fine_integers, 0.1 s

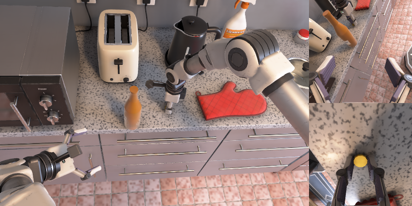R 614 -389 15, 0 0 -100, 50 -87 0, 28. L 625 -7 222, -10 -82 -56, -85 36 -37, 96. Camera 358 145 903, 29 -47 -83, -76 -64 10
61412,-38874,1531,30340,8143,-27,2832,62538,-693,22234,11174,-20984,10330,9600

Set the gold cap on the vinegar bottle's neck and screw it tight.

61425,-38897,1892,30339,8140,-31,0,62553,-710,22220,11172,-20986,10331,9600
